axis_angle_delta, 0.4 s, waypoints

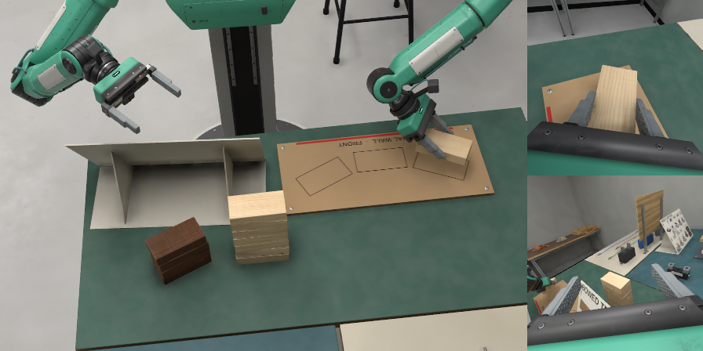R 506 -163 370, 66 73 -15, 74 -67 -3, 110. L 420 475 92, 33 67 -66, 89 -45 0, 60. Base. Camera 1594 70 1516, -62 -1 -79, 4 100 -5

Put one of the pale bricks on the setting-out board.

right position: 0.0 -0.1 0.0; rotation: 0.62 -0.78 0.10 0.1
left position: -0.4 0.2 -0.9; rotation: -0.11 0.19 0.98 2.6; gripper: 4.8
base: 0.0 0.0 0.0
